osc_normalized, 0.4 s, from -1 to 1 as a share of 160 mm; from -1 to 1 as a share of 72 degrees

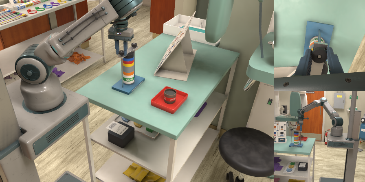R 511 -46 224, 1 0 -100, -28 96 0, 28. Base. Camera -455 -750 820, 69 44 -57, 54 -84 0

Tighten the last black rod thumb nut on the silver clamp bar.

[0.001, 0.001, 0.002, 0.000, -0.001, -0.163, 0.68, 0.000, 0.000, 0.000]
